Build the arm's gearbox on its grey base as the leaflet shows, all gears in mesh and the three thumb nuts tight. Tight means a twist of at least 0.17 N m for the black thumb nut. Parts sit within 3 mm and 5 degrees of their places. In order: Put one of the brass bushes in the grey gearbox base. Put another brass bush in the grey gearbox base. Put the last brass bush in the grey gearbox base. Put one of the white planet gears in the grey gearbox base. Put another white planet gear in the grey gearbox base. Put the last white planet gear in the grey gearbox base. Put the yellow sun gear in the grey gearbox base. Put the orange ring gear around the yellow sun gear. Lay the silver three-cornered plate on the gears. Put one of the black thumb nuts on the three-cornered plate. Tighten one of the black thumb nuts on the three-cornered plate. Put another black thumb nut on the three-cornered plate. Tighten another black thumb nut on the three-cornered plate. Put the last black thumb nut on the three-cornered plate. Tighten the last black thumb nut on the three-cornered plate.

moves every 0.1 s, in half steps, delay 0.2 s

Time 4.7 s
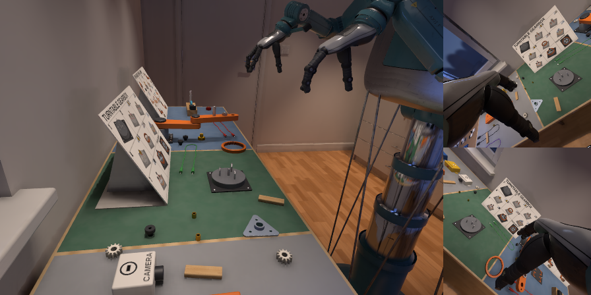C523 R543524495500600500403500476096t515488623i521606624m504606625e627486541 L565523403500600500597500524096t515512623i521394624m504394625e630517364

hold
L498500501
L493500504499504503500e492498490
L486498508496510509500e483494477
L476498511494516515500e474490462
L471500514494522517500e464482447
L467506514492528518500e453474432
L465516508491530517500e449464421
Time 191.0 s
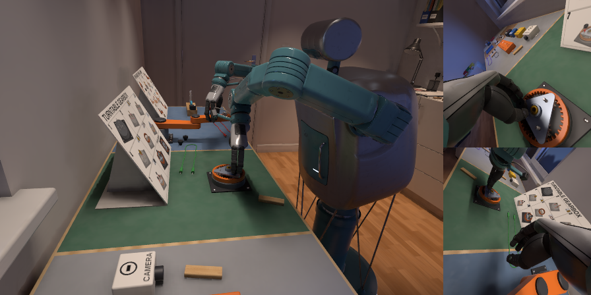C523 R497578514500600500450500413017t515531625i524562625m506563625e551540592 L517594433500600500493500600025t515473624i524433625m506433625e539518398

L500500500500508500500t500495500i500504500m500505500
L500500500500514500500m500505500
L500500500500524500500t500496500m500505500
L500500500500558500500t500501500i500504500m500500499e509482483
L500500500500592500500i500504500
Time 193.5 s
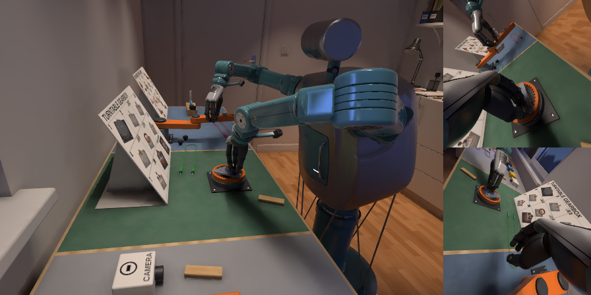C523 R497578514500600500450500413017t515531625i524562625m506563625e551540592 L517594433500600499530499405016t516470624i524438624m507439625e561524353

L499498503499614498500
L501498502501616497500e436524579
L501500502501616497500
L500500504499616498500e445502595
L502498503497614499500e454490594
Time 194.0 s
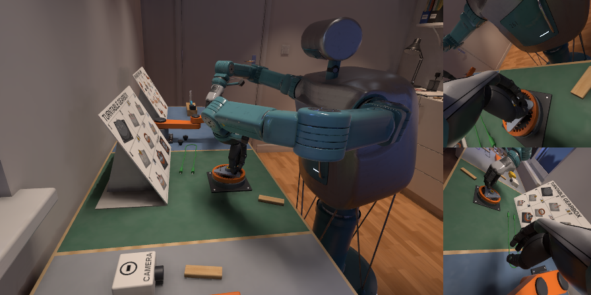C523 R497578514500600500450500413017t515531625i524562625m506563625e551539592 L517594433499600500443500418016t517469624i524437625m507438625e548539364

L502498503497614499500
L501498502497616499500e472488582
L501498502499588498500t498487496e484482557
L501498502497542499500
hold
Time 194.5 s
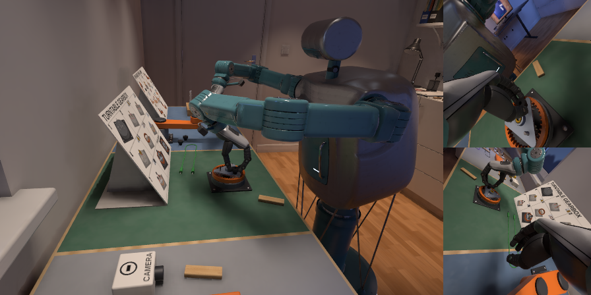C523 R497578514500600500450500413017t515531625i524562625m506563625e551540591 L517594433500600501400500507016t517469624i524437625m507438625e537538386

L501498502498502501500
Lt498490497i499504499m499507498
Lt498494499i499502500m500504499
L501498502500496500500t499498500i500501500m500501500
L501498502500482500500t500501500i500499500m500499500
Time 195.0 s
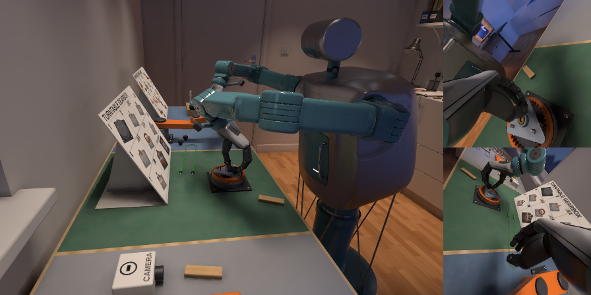C523 R497578514500600500450500413017t515531625i524562625m506563625e551540592 L517594433500600500403500525016t516469624i524437625m507438625e536537389

L501498502500444500500m500499499
L500498500500408500500t500502499i500498499m500498499e519500444
L501498497500390500500t500502500i500498500m500497500
L502496499500386500500t500502500i500498500e540496411
L502498499502384499500i500499500e546490410
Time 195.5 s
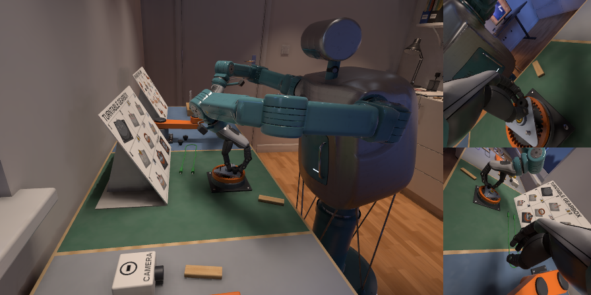C523 R497578514500600500450500413017t515531625i524562625m506563625e551540592 L517594433500600500401499488020t516471624i524435625m507436625e538537383

L499498498502384499500i500501500
L501498497500384500500
L502500499500386500500e562468431
L500500500503394501500i500499500
L500500500501400502500t499501500e548438471
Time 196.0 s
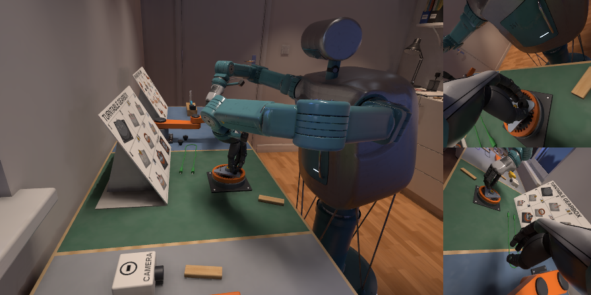C523 R497578514500600500450500413017t515531625i524562625m506563625e551540592 L517594433500600499460499408024t516473624i524434625m507434625e550534361

Re500498500 L503500501501416502500e536422494
L503498501503436501500e522422515
L503500501502448499500
L502500499500450500500e511428535
L502500499500450500500e507458521
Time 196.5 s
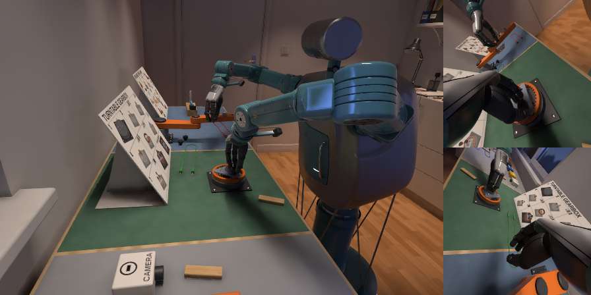C523 R497578514500600500450500413017t515531625i524562625m506563625e551539592 L517593433500600499540500408025t515474624i524433625m507434625e561518355

L503500501500444500500m500499500e498510497
L500500500500438500500i499500500e489544481
L496498500501436502500e481556483
L496498500501424502500e466554501
L498500501500404500500
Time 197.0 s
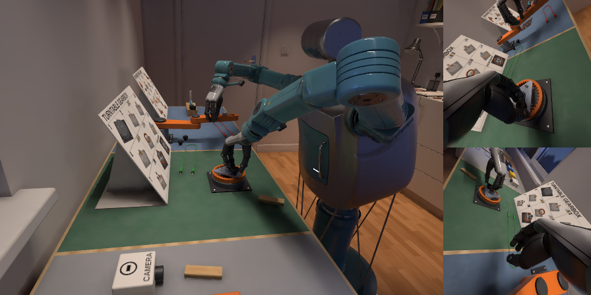C523 R497578514500600500450500413017t515531625i524562625m506563625e551539592 L518594433500600499578499437026t515474624i524433625m507433625e562513358

L500500500500390500500
L501500502500386500500e435488598
L500500500498384501500e440486606
L500500500498384501500e451486610
L501502502498384501500e460498600
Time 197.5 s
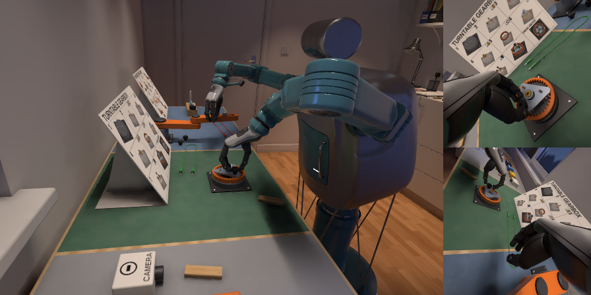C523 R497578514500600500450500413017t515531625i524562625m506563625e551539592 L517593433501600501598499518026t515474624i523433625m507433625e549519369

L501502502497384499500
L502504499499384498500e474518569
L502504499499386498500e488496564
L501502502500412500500e499476556
L499500503500454500500
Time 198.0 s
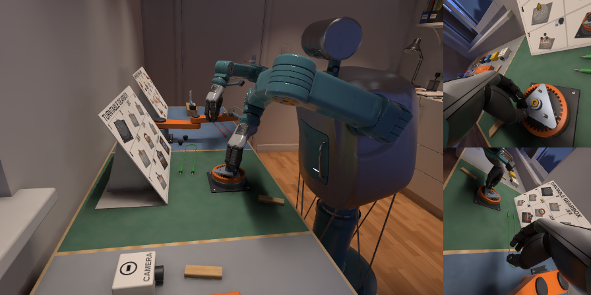C523 R497578514500600500450500413017t515531625i524562625m506563625e551539591 L517594433500600500534500594026t515474624i523433625m507433625e539520391

L500502500
hold
hold
L500500500500504500500t500497500i500501500m500503500
L500500500500508500500t500495500i500504500m500505500
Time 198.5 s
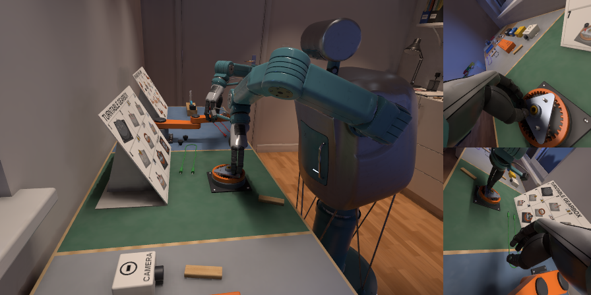C523 R497578514500600500450500413017t515531625i524562625m506563625e551540592 L517594433500600500493500600026t515474624i523433625m507433625e539517399

L500500500500514500500t500495500m500505500
L500500500500524500500t500495500i500504500m500505500
L500500500500560500500t500499499i500499500m500501499e509482483
L498500501500596500500t500495498i500501499m500503498
L500500500501614502500t500491497i500503499m500504498e525470450
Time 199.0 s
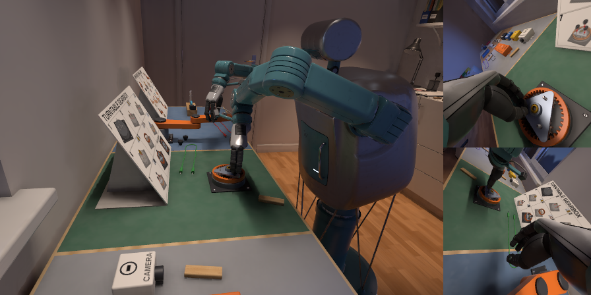C523 R497578514500600500450500413017t515531625i524562625m506563625e551539592 L517594433500600500509500600018t516470625i524436625m507437626e540516397

L499500498500616500500t500490497i499504499m500505498
L497498499500616500500
L498498501502616499500e541498401
L498500501502616499500e551504394
L498500501500616500500e557510397
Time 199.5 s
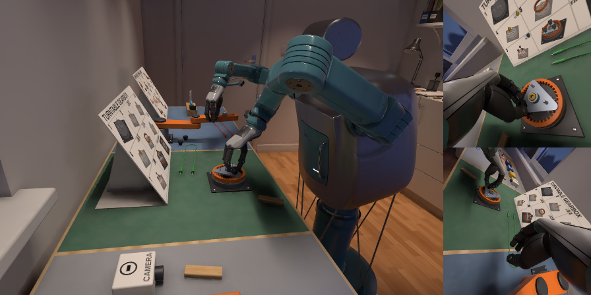C523 R497578514500600500450500413017t515531625i524562625m506563625e551540592 L517594433500600499584500553017t515469624i523437625m507437625e546511383

L498498501500612500500
L498498501502606499500e551502440
L498500501502586499500
L498500501503564501500e522474495
L498500501502552499500
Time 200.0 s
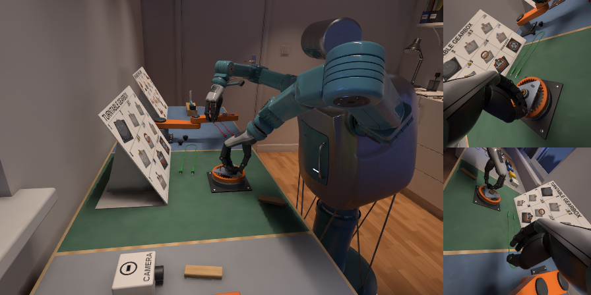C523 R497578514500600500450500413017t515531625i524562625m506563625e551539592 L517594433501600499590499456017t515469624i523437625m507437625e559513360

L498498501500548500500e504480511
L497498502500546500500e498520488
L497500504500550500500e493572458
L497500504502558499500e488600454
L499498503502562499500
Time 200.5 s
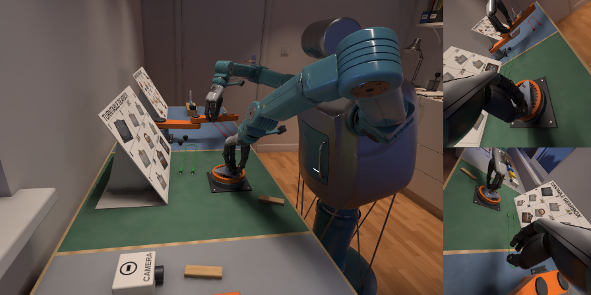C523 R497578514500600500450500413017t515531625i524562625m506563625e551539592 L517594433500600499557499418017t516469624i523437625m507438625e562510359

L499498503501568497500
L499498503499584498500
L499500503499602498500t497490497i500502499m500502499e447554541
L499500503501612497500
L502498503501618497500e437526576
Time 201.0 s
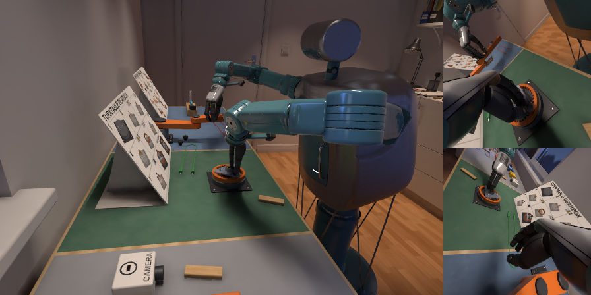C523 R497578514500600500450500413017t515531625i524562625m506563625e551540592 L517594433499600499501499400017t517469624i523437625m507438625e557531354

L502498503501620497500
L502498503499620498500e443508596
L502498503499620498500t495492498i500504499
L504498503497614499500e463498589
L503498501496576497500
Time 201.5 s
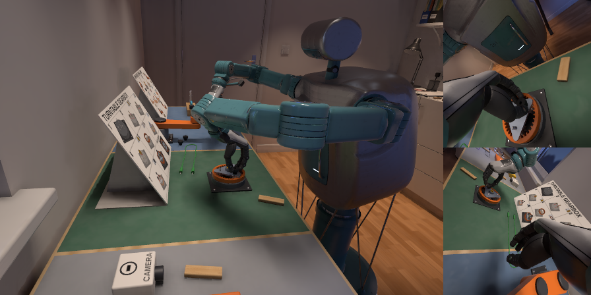C523 R497578514500600500450500413017t515531625i524562625m506563625e551539592 L517594433499600501415500448017t519468624i523435625m506438625e542538373

L503498501496532497500
L503500498497508499500
hold
L503498496
L503498496499498498500t499496499i500503499m500501500
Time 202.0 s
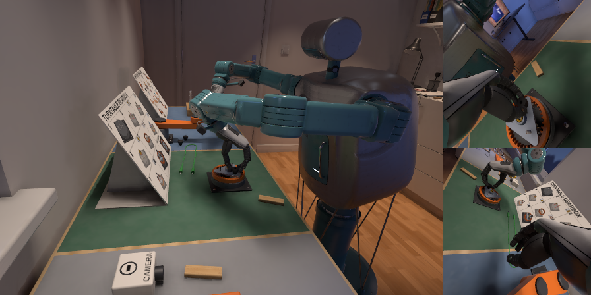C523 R497578514500600500450500413017t515531625i524562625m506563625e551539592 L517594433500600500400500501016t515468624i524435625m506439624e537538385

L503498496499494498500t500499500i500501500m500501500
L503498496499474498500t500501500i500499500m500499500
L501498497498438501500t500501500i500498500m500498500e515498457
L501500497500408500500t500501500i500498500m500497500
L503500498499396498500e536496421
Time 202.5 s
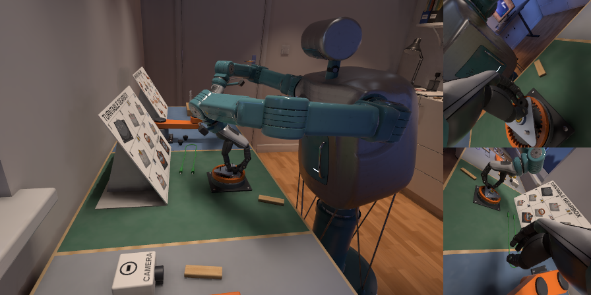C523 R497578514500600500450500413017t515531625i524562625m506563625e551539592 L517594433500600500401500488018t515470624i524434625m506438624e537538384

L503500501501394497500
L503500501502394499500i500502500e551488419
L503500501502414499500
L504500500501452497500t501500499
hold
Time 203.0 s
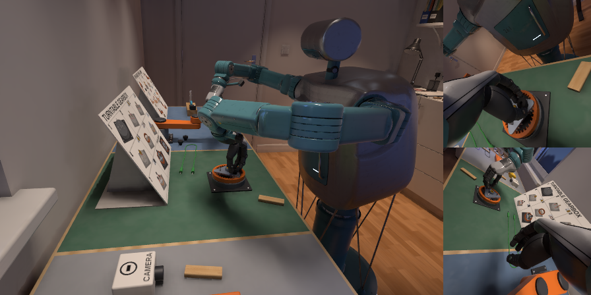C523 R497578514500600500450500413017t515531625i524562625m506563625e551540592 L517594433499600499449499414021t515471624i524434625m506436624e547536365

Lt501499499
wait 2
L500500500t501498500
Lt501502501i500504501m500503501
hold
Li500505500m500504500
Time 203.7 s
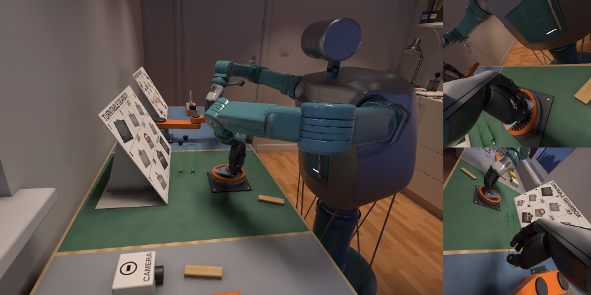C523 R497578514500600500450500413017t515531625i524562625m506563625e551540592 L517595433500600499460500408022t515472624i524435625m506436624e550536360

Lt500494499i499503499m500501499
Lt501482495i498508497m500506497
Lt502472490i498512495m499511494
L500498500500510500500t503470489i498515494m499513494
L500498500500532500500i497516494m499513494
L501498502500550500500t504478492i497513495m500510496e474506535
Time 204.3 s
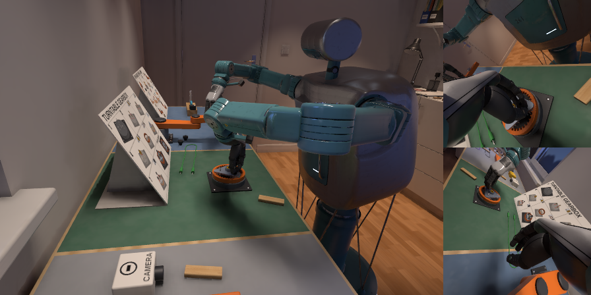C523 R497578514500600500450500413017t515531625i524562625m506563625e551540592 L517595433500600499459500409015t514470624i524439625m506440624e550536360

L501498502500558500500t502480493i497512496m501508497
L501498502500556500500t500482494i498511496m501506498
L500500500500552500500e477504540
L502500499500548500500t496480493i499513496m500507497
L502500499500544500500t495478492i498514495
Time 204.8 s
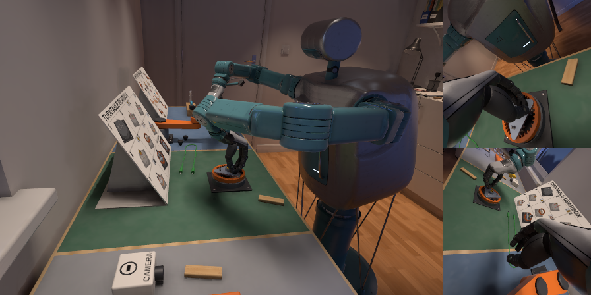C523 R497578514500600500450500413017t515531625i524562625m506563625e551540592 L517595433500600500424500435015t520470624i523438625m506442624e544538369

L501500497500540500500t494477492
L501500497498538501500t493478492i498514495e485494531
L501500497498538501500
L499500498498534501500
L499500498500530500500t492479492i498513495
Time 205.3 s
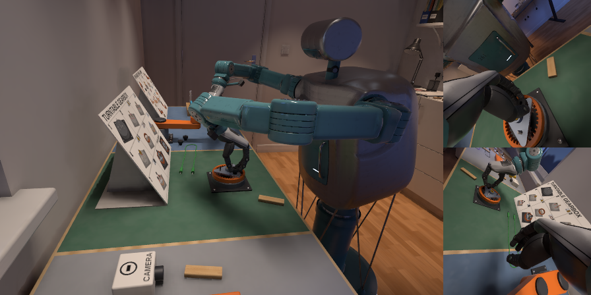C523 R497578514500600500450500413017t515531625i524562625m506563625e551539592 L517595433500600500405500468014t521469624i523438625m506442624e540538377

L499500498500530500500t491480492m500506497
L499500498498530501500
L499500498498526501500
L501498497500524500500t489479492i498515495e495492516
L501498497500522500500
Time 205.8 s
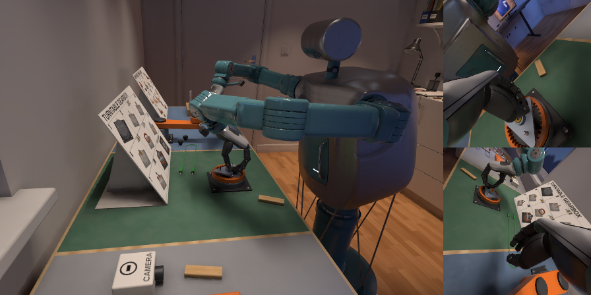C523 R497578514500600500450500413017t515531625i524562625m506563625e551540592 L517595433500600500400500494014t521469624i524438625m506442624e537539383

L499498498500520500500
L499500498498518501500
L499500498498514501500t488479492
L500498496498508501500
Lt498482494m500504498
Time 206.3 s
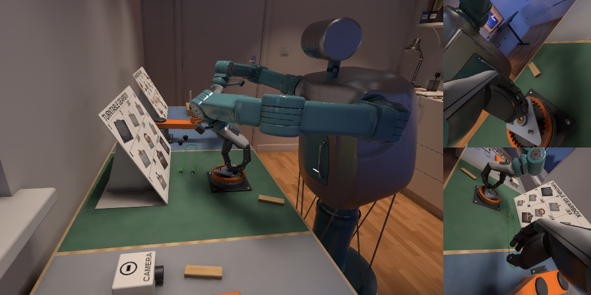C523 R497578514500600500450500413017t515531625i524562625m506563625e551539592 L517595434500600500401500511013t514468623i524437626m506443624e536538387

Lt505489496
Lt512491498i498511496
Lt511493498i498510496
Rt500496501i499506502m500497498 Lt511492498
Rt500484502i498519503m499487487 Lt510489497i498513496m500505498
Rt500469501i496531501m499482470
Rt500464498i493534497m500486459
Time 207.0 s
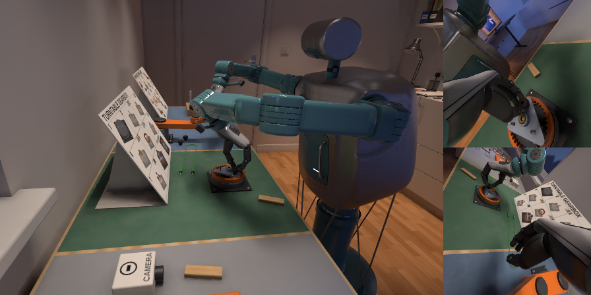C523 R497578514500600500450500413018t515530625i524564626m506562625e551539592 L518594434501600500401501514004t506461621i524438625m506445623e536538388

Rt500472496i493524495m501493467
Rm501499484
Rm501499494
Rm500501495
hold
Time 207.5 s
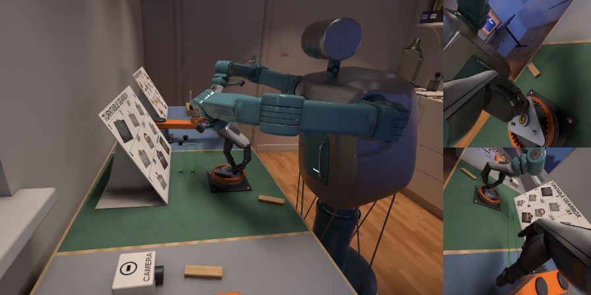C523 R497578514500600500450500413068t515489623i516601625m506543579e551539592 L518594434501600500401501514004t506461621i524438626m507446623e536538388

Lt510492499i499511497m499503499
Lt510494499m499502499
Lt510495500i499510498m500501500
L495502491t509497500i498509497
Lt509498500i498508497m500499500
Lt509500501i498507498m500499500
Lt509500501
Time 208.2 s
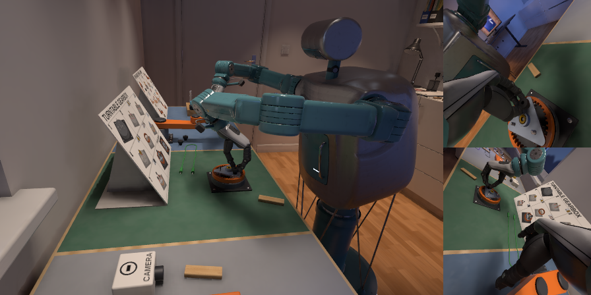C523 R497578514500600500450500413069t515488623i516601625m506544574e551539592 L518594434501600500401501514006t507462622i524438626m506445624e536538388

Li499507498
hold
Lt509500501
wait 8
R469478526490520485500t500504501i499500500 Li499506498m500499500
R438456557479540470500t500512502i499495500 Lt509501501i499504499m500497501
R425456579472550465500t500517501i500490500 Lt508505501i500499499m500493501
R426470585468550467500t500514501i500489500 L495498491t507510501i500495499m500489501
R432490595466550471500t500511500i500490500 L495486491t507510502i500494499m500490501
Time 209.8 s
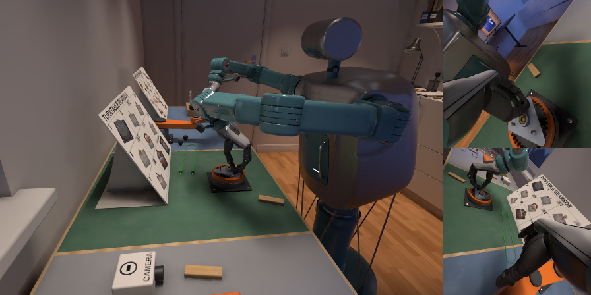C523 R492574519510599492439500421064t515492624i515599626m506544574e551539592 L518594434501600500401501514008t507464622i524438626m506444624e536538388

R439506600465550474500t500512500i500489500 L497470495500494500500t507507501
R450536594463550479500t500513500i500489500 L499464487501472502500t503503501
R454566578463548484500t500511500i500489500 L500468470500450500500t501501500e521480447
R463592553461546487500t500509500i500489500 L500476459500438500500e530484431
R469606531460548490500t500501499i500496499 L501482456500434500500e534490426
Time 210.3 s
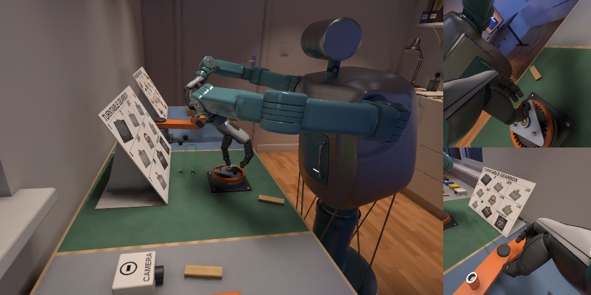C523 R475572542523586454410500456033t515514625i515581626m506544574e554542593 L517589432500600500400500506028t516475624i524432625m506432625e537536385

R476614514458550494500t501509498i501488498m500500498 L500488459500434500500e536496429
R478610501460546497500t500502500i500498500m500500501 L499492462502434499500e542496431
R486572499476530497500t500504500i500495500m500499500 L499492462500434500500e548498430
R495528498t501511498i501488497m500500498 L502492458500434500500e550496433
R501502497498502501500t500499500i500502500m500500501 L502492458500436500500e557498434
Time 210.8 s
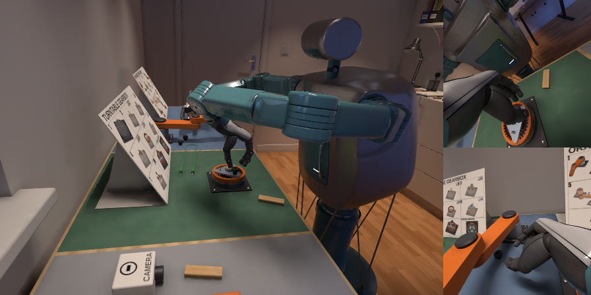C523 R466597548502560420400500497016t515525623i516567625m506544573e558551595 L517585421500600500414500450028t515475624i524431625m506432625e546533367

L500490459502436499500e558496440
Rm500500502 L499492462502434499500e562498443
Rt500497501 L500492463500434500500e563494449
L501492461500436500500e569498450
L502490458500436500500e570500454
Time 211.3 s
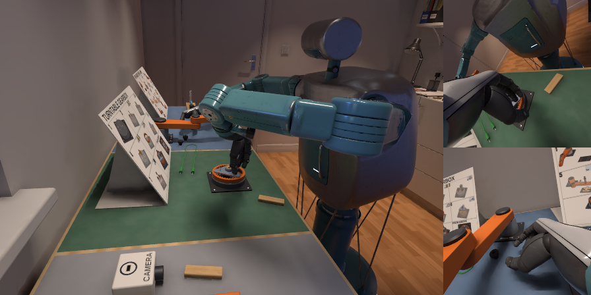C523 R466601548498557418400500502017t515524624i516569625m506543574e558552595 L517583411500600500457500410028t515475624i524431625m506432625e561532350

L501490456500434500500e570496461
L498490460500434500500
L500490463500436500500
L500494463500436500500
L500490459500434500500
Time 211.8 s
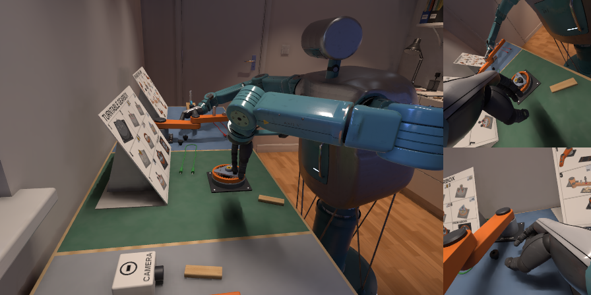C523 R465601548498557418400500502018t515523624i516570625m506543574e558552595 L517580400500600500516500401028t515475624i524431625m506432625e579531340

L502488458500438500500
L501492472500462500500
L499498489500486500500
hold
hold
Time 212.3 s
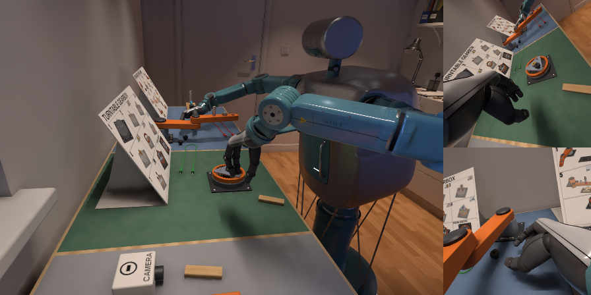C523 R466601548498557418400500502018t515523624i516570625m506543574e558552595 L517578390500600500563500423028t515475624i524431625m506432625e593533335

hold
R499508482
R498514467
R498518460e494516497
R499516462500502500500e496518497 Le503496501
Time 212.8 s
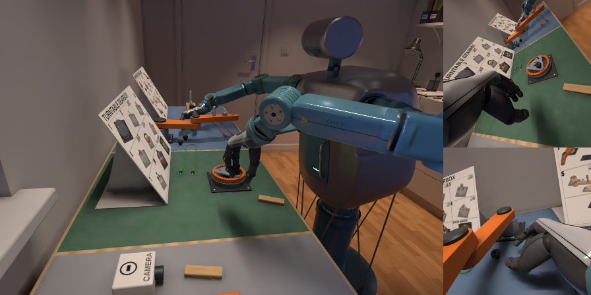C523 R465602546499557418400500502018t515523624i516570625m506543574e558552595 L517578390500600500563500423028t515475624i524431625m506432625e593533335

R500516463e496514497
R499508469e495512496
R498508471e494514494
R498506476
R500504479
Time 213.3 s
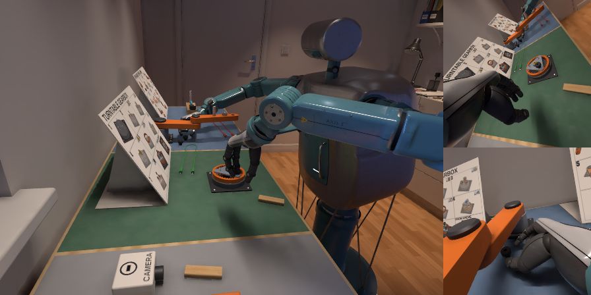C523 R465606537498557418400500503018t515523624i516570625m506543574e556556594 L517578390500600500563500423028t515475624i524431625m506432625e593532335

R500504484
R500502491
hold
hold
R499498498t500504500i500498500
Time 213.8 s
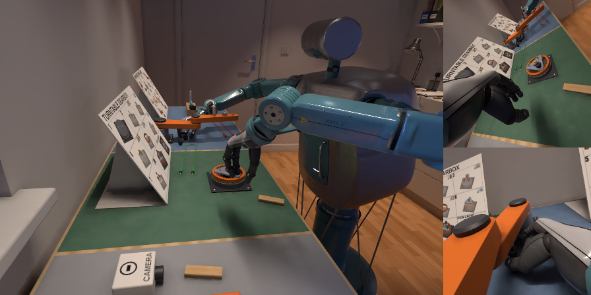C523 R465606532498557418400500503018t515523624i516570625m506543574e555557593 L517578390500600500563500423028t515475624i524431625m506432625e593532335

R498498497t500506500i500496500
Rt500506500
Rt500505500i500496500
Rt500504500i500496500
Rt500504500i500496500
Rt500502499i500498499
